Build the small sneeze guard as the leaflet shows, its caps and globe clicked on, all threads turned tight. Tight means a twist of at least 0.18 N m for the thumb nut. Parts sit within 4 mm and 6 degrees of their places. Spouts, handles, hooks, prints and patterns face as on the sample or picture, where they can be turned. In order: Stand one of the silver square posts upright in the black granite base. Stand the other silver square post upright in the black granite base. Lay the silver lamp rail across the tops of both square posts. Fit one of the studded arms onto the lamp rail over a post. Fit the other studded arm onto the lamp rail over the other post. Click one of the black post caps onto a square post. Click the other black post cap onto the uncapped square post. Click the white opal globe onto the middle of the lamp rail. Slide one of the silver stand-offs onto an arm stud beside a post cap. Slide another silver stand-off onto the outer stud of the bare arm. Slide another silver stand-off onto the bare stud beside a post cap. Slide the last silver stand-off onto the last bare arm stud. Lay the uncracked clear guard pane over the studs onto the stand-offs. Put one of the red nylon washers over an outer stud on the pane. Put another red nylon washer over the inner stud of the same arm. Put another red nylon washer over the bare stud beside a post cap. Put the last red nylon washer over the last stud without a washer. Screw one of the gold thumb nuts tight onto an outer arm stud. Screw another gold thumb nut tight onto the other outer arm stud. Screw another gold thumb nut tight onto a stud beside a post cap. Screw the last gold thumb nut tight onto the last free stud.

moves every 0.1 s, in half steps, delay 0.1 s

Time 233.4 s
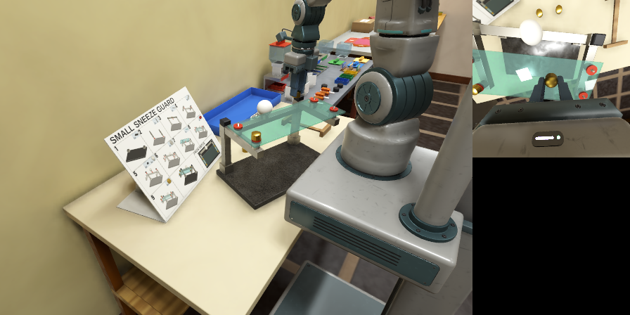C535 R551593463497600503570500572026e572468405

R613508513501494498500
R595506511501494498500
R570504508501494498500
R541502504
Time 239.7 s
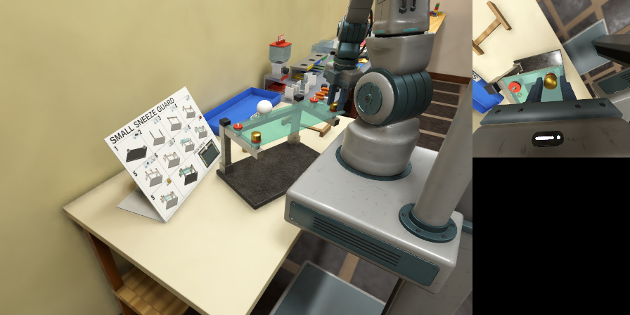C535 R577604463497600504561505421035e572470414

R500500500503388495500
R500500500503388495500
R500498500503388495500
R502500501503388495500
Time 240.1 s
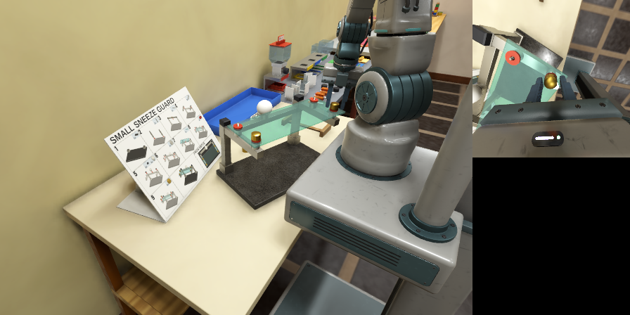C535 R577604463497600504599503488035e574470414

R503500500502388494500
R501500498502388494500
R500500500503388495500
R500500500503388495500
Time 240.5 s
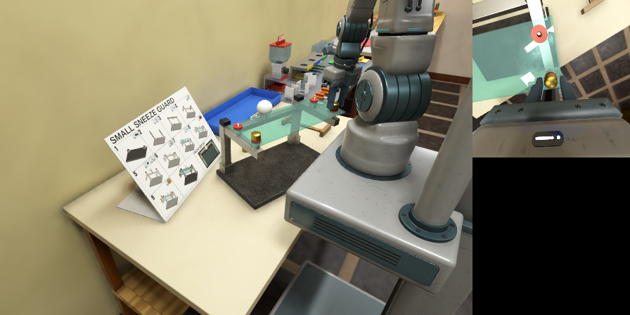C535 R577604463497600503584500555035e576470414

R502500501503388495500
R500500500503388495500
R500500500503388495500
R500500500503386495500
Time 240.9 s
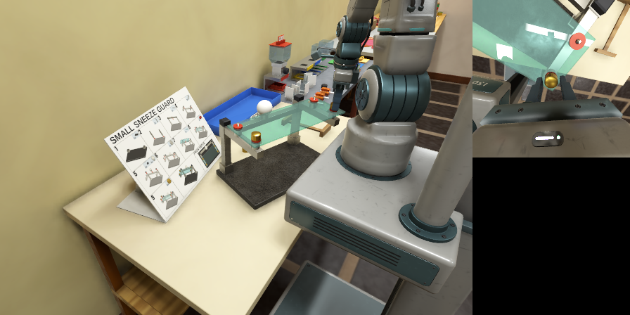C535 R577604463497600504509497600035e579470414

R500500500503386495500
R500500500503388495500
R500500500503388495500
R500500500502396494500
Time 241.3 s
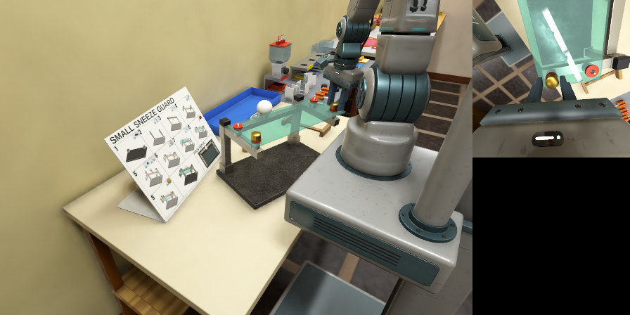C535 R577604463497600504435495576035e581470414

R500500500501432496500
R500500500500472500500
hold
R500500500500502500466
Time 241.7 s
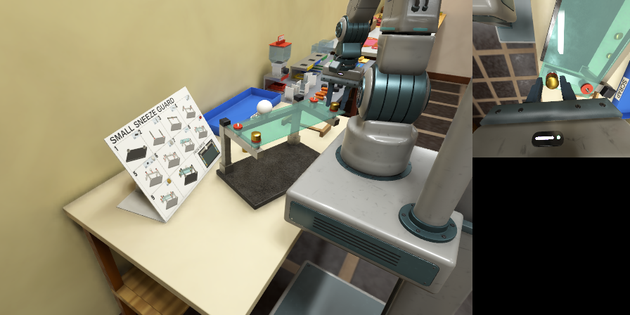C535 R577604463497600503415496552035e582470414

hold
hold
R503500500500500500500
R503500500500508500500
R501500498499544502500
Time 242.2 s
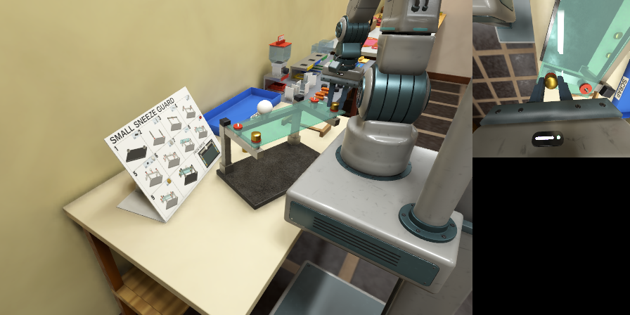C535 R577604463497600504415496553026e582470414

R501500498498586503500
R500500500497608505500
R500500500497612505500
R501500498497612505500
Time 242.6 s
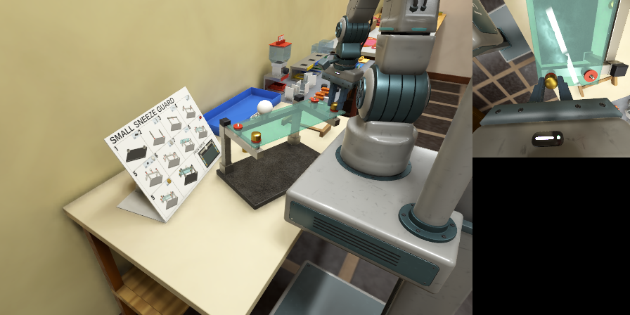C535 R577604463498600503459496591026e579470414

R501500498498612506500
R501500498498612506500
R500498500498614506500
R500498500498614506500
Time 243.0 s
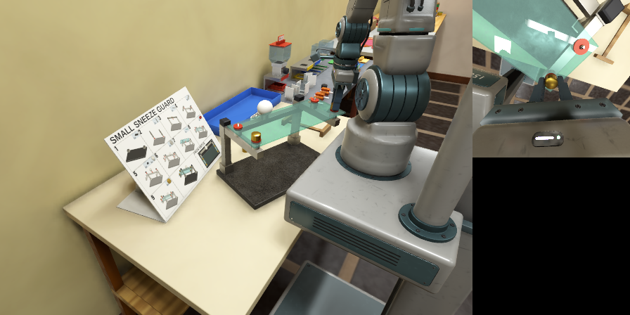C535 R577604463498600503537498593026e577470414

R500498500498612506500
R500498500498612506500
R500498500498612506500
R500498500498612506500
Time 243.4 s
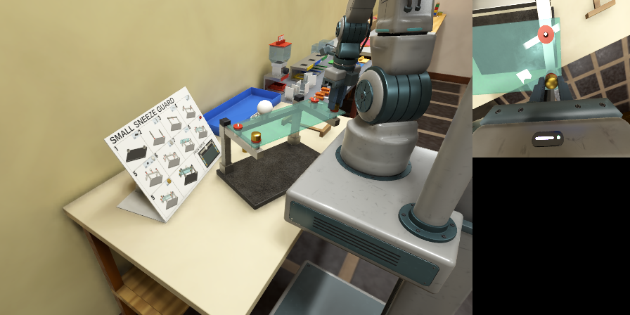C535 R577604463498600503592501538026e575470414

R500500500498612506500
R500500500499614504500
R500498500499614504500
R500498500498612506500
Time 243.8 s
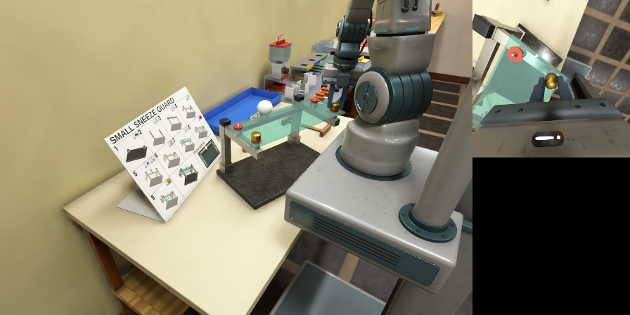C535 R577604463498600503592503460026e572471414

R500500500498612506500
R500500500498612506500e494500498
R500500500498612506500
R500500500498612506500
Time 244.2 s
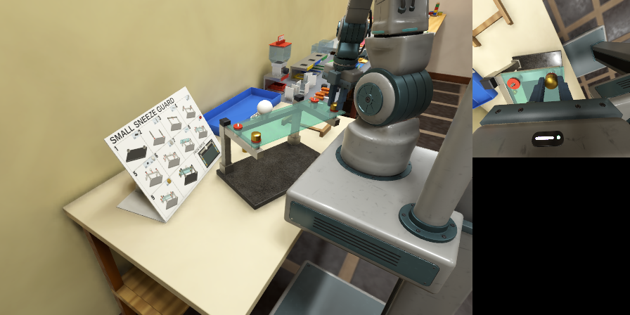C535 R577604463497600503535504407026e570471414

R498498499498612503500
R500498500497612505500
R500500500498612506500
R500500500498612506500
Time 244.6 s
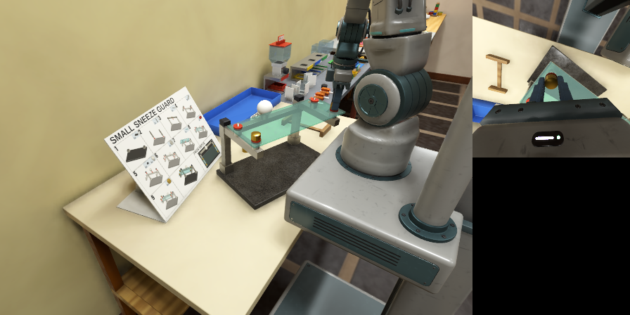C535 R577604463497600503467502406026e567471414

R500500500498606503500
R500500500498568503500
R500500500499528502500
hold
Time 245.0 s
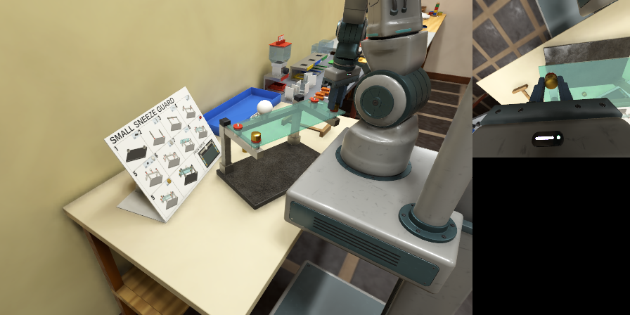C535 R577604463497600503415500448026e564472414

hold
R500500500500498500510
R500500500500498500509
R500500500500492500500
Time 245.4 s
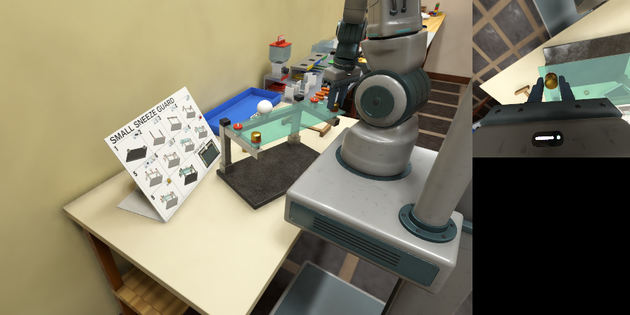C535 R577604463498600503414500449035e563472414

R500500500501456498500
R500500500502416497500
R500500500505392496500
R500498500505388496500
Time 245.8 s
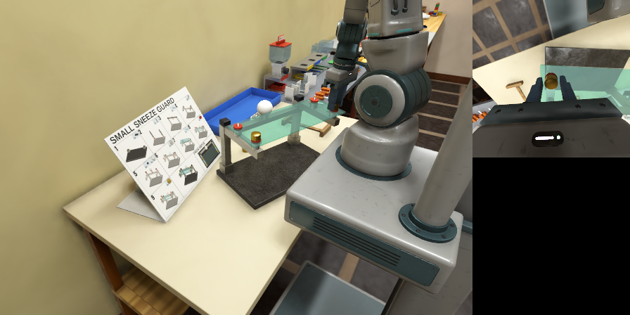C535 R577604463497600503440501420035e566471414

R500498500503388495500
R500500500503388495500
R500500500503388495500
R501500498503388495500
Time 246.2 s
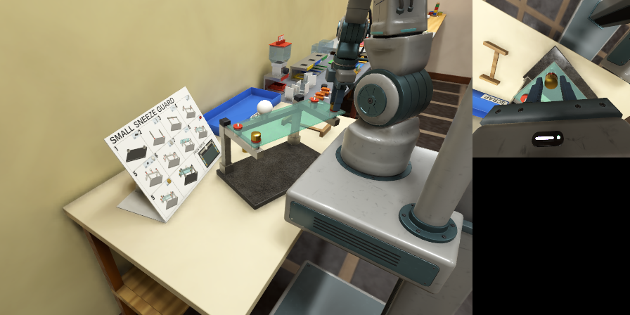C535 R577604463497600504515504401035e570471414

R501500498503388495500
R500500500503388495500
R500500500503388495500
R500500500503388495500
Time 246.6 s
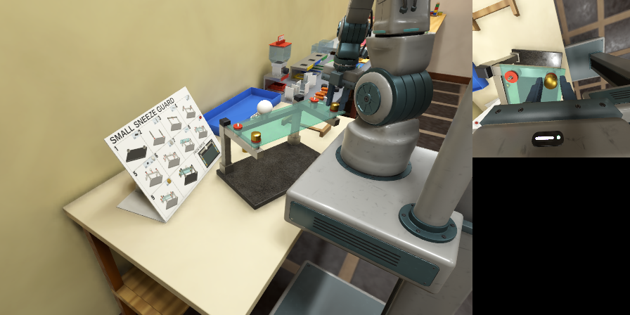C535 R577604463497600504581504442035e573470414

R500500500503388495500
R502500501503388495500
R502500501503388495500
R500500500502388494500
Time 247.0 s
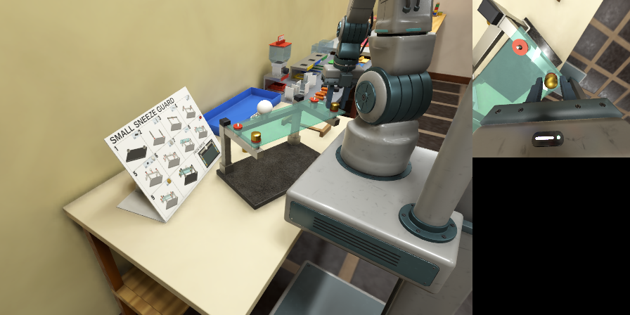C535 R577604463497600504600503508035e575470414

R500500500503388495500
R500500500503386495500
R500500500503388495500
R500500500503388495500
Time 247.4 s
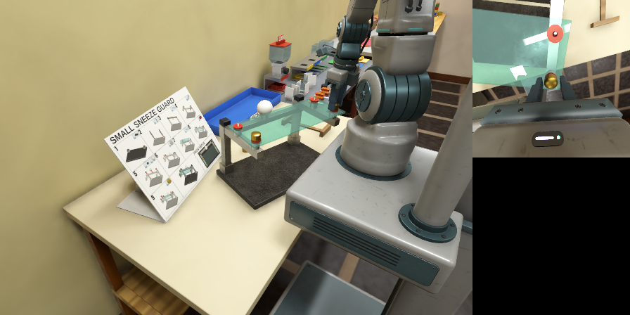C535 R577604463497600503555499583035e577470414

R500500500503388495500
R502500501503388495500e519500501
R500500500503388495500
R500500500503388495500
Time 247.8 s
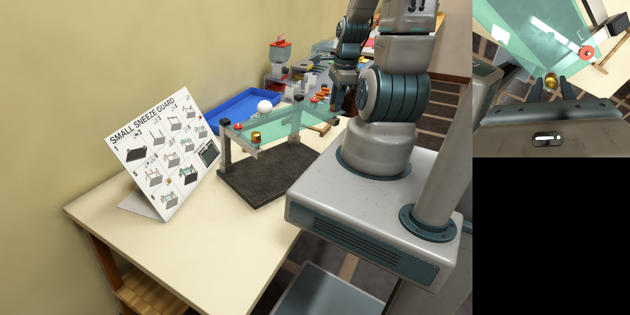C535 R577604463497600503479496598035e581470414

R500500500503388495500
R500500500503394495500
R500500500502432497500
R500500500501472498500
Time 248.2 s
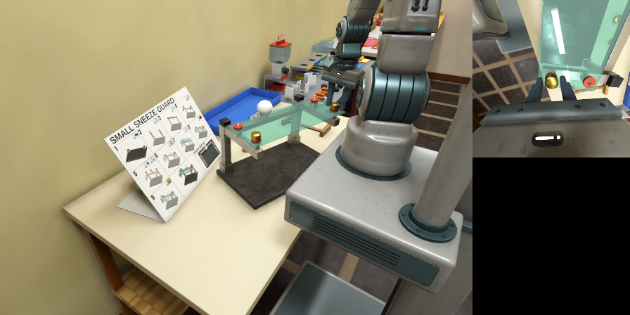C535 R577604463497600504418496557035e583470414

hold
R500498500500500500466
hold
hold
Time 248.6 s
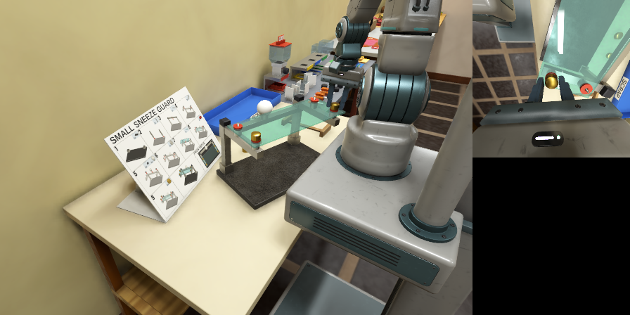C535 R577604463498600504415496552025e583470414

R501500498
R501500498499508502500
R501500498498546503500
R501500498498586503500
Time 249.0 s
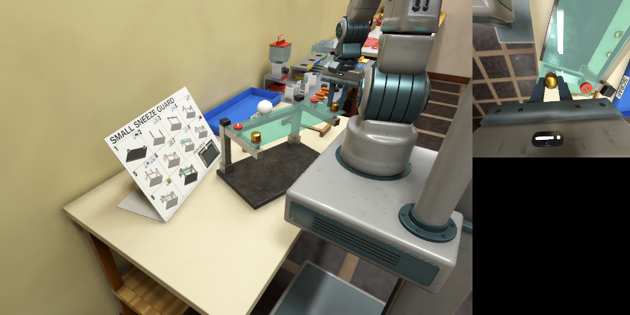C535 R577604463497600504422496562025e582470414

R501500498497608505500
R500498500497612505500
R500498500497612505500
R500500500498612506500
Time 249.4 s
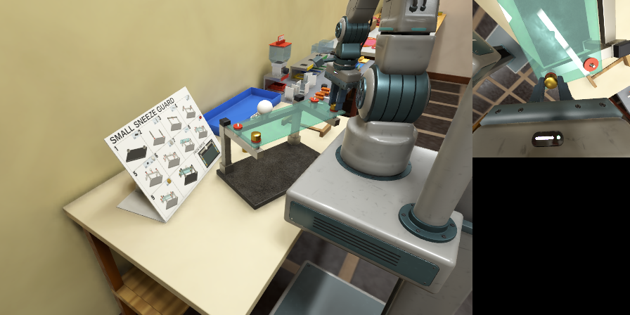C535 R577604463498600503488497599025e579470414

R500500500498612506500
R500498500498612506500
R500498500498612506500
R500498500498612506500
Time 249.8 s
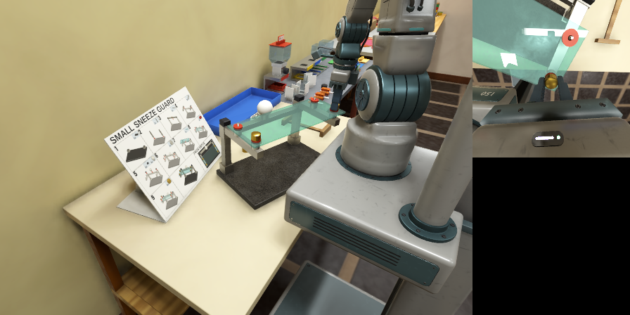C535 R577604463498600503554499584025e578470414

R500498500500614507500
R500498500500614507500
R500498500498612506500
R500498500498612506500
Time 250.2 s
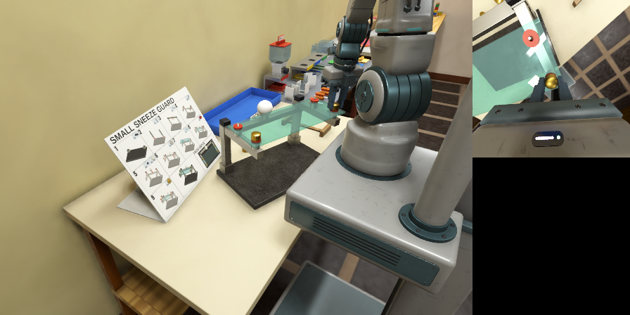C535 R577604463498600503598502519025e575470414

R500500500498612506500
R500500500498612506500
R499498502498612506500
R499498502498612506500
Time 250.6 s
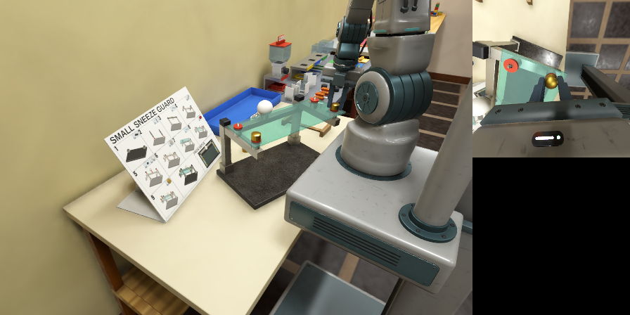C535 R577604463498600503582504443025e573471414

R500498500498614506500
R500500500498614506500
R500500500499612504500
R500498500499612504500
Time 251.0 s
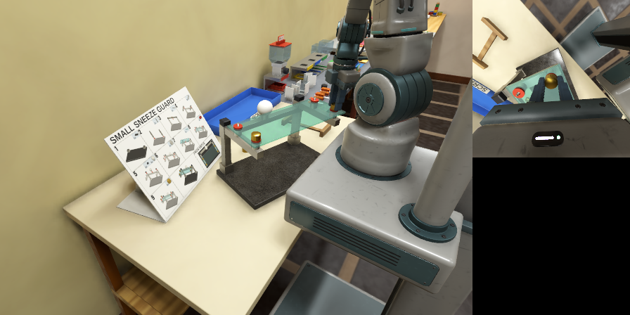C535 R577604463498600503506503400025e569471415

R500498500499612504500
R500498500499612504500
R500500500499612504500
R500500500499604504500
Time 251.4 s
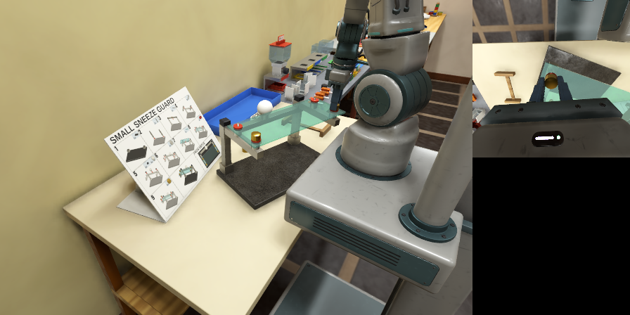C535 R577604463498600503440501420025e566471415

R500498500500568503500
hold
R500500500502504501500
hold
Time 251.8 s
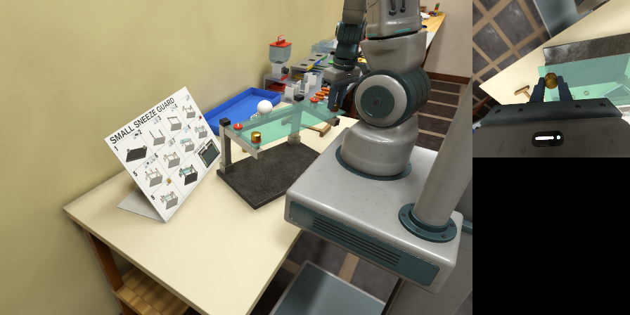C535 R577604463498600503414500449025e563472415

hold
R500498500500500500510
R500498500500500500509
R500500500502492501500
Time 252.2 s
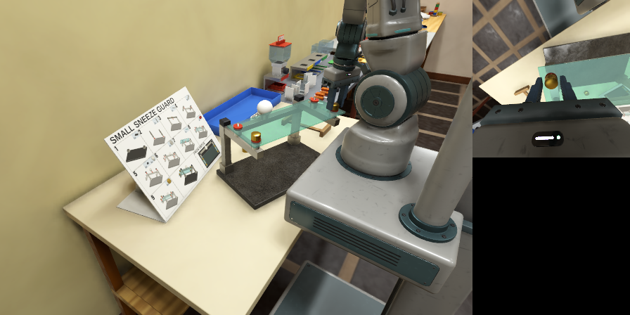C535 R577604463498600503414499450035e563472415

R500500500503456500500
R500500500502416497500
R500500500503392495500
R500500500503388495500
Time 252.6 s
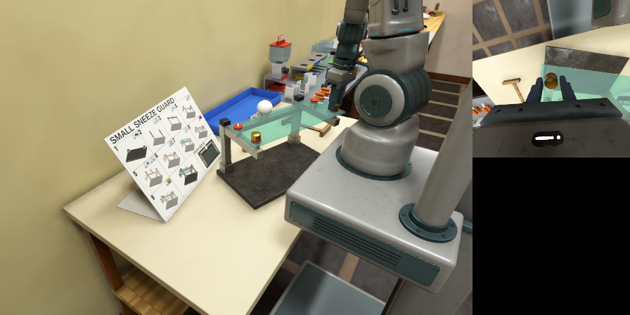C535 R577604463497600503448501414034e566471415

R500498500503388495500
R500498500503388495500
R500500500503388495500
R501500498503388495500
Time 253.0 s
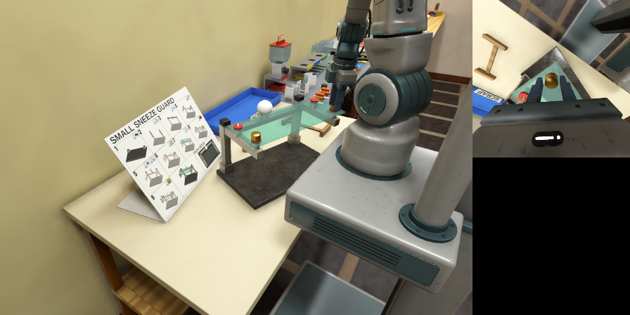C535 R577604463498600504525504403034e569471414

R501500498503388495500
R500500500503388495500
R500500500503388495500
R502500501503388495500
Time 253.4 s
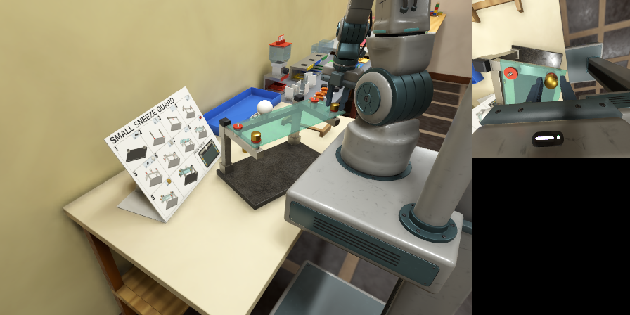C535 R577604463498600504581504442034e572471414

R501500498503388495500
R500500500502386494500
R500500500502388494500
R500500500503388495500
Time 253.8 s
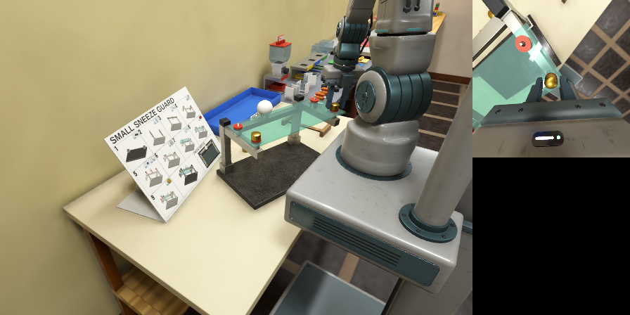C535 R577604463498600504596501528034e575470414

R500500500502388497500
R500500500503388495500
R502500501503388495500
R502500501503388495500
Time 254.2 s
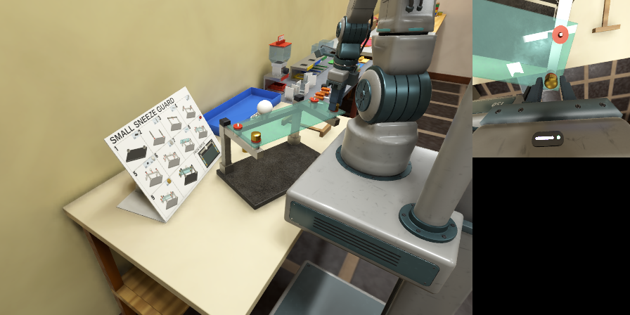C535 R577604463497600504547498588034e577470414

R501500498502388494500
R500500500502386494500e519500501
R500500500503386495500
R502500501503388495500
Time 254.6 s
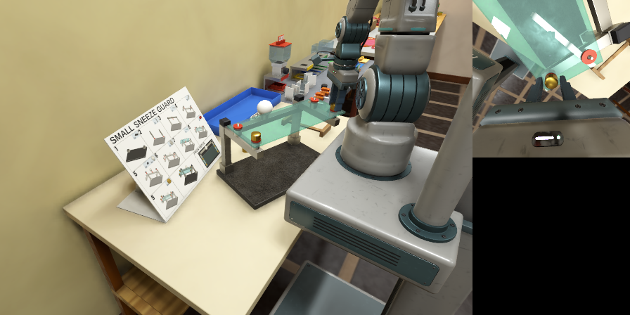C535 R577604463498600503469496595034e581470414

R500500500503388495500
R497500500502396497500
R500500500501432498500
hold
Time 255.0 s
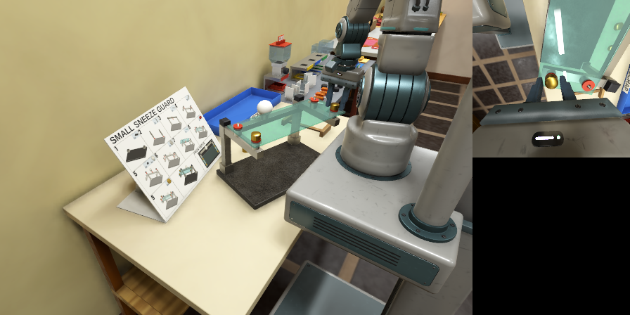C535 R577604463497600503416496554034e583471414

hold
R500500500500500500466
hold
hold
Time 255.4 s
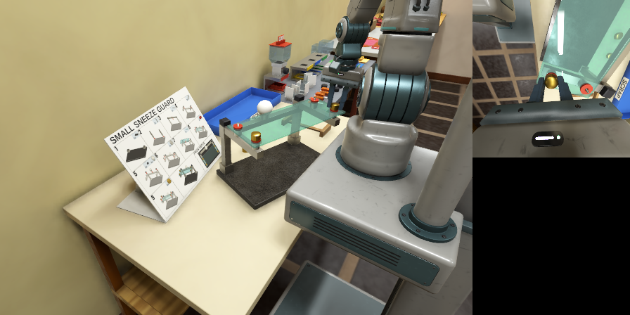C535 R577604463497600503415496552026e583471414

hold
R500500500500508500500
R500500500499546502500
R500500500498586503500
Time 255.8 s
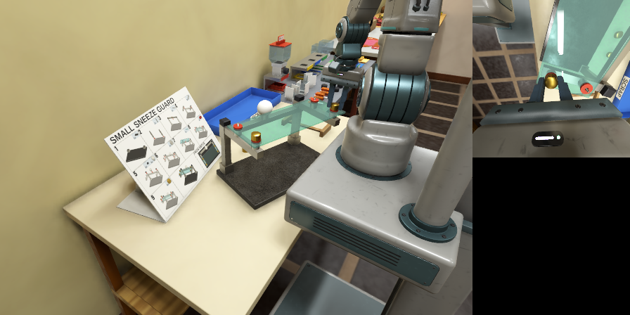C535 R577604463497600503422496562026e583471414

R500500500497608505500
R500500500497612505500
R500500500497612505500
R500500500497612505500
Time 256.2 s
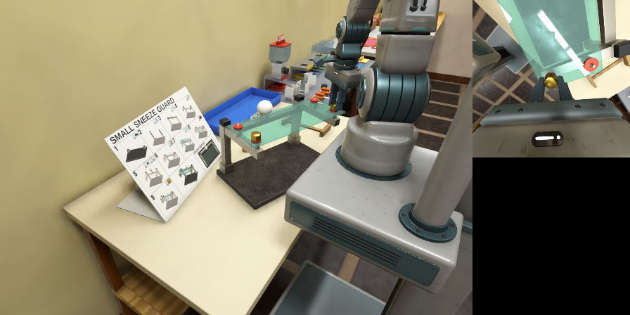C535 R577604463498600503488496599026e580470414

R500500500498612506500
R500500500498612506500
R500498500498612506500
R500498500498612506500
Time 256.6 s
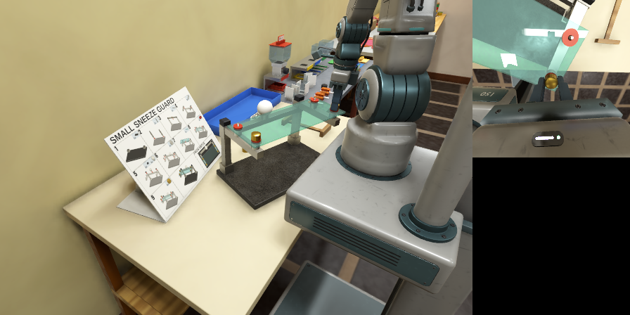C535 R577604463498600503563499578026e577470414

R500498500498612506500
R499500502498612506500
R499500502498614506500
R499498502498614506500
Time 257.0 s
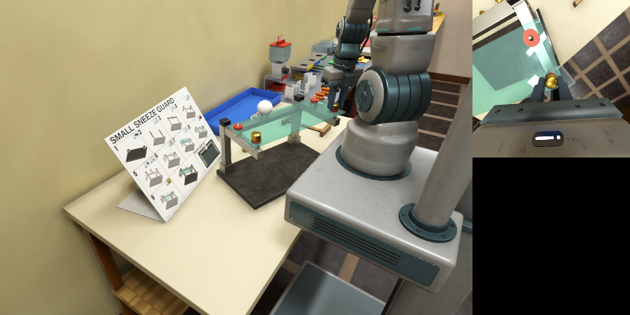C535 R577604462498600503600502509026e575471415

R499498502498612506500
R500500500498612506500
R500500500498614506500
R500500500498614506500
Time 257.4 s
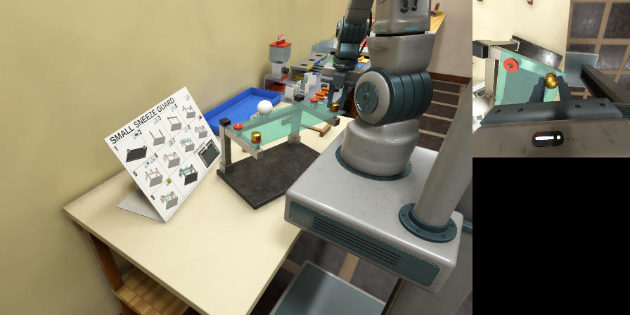C535 R577604462498600503583503444026e573471415

R499500502498616506500
R499500502498618506500
R500500500497618505500
R500500500498618506500
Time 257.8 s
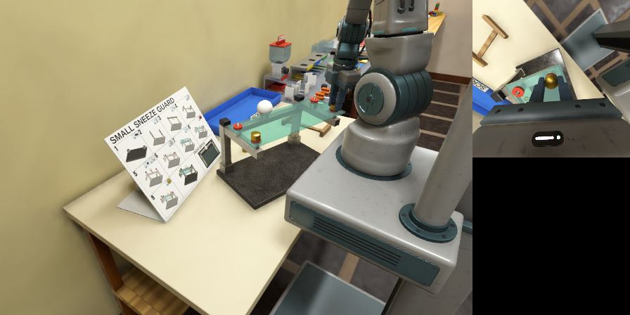C535 R577604463497600503509503400026e569471415

R500500500498620506500
R499500502497620505500
R499500502497620505500
R500502500497612505500
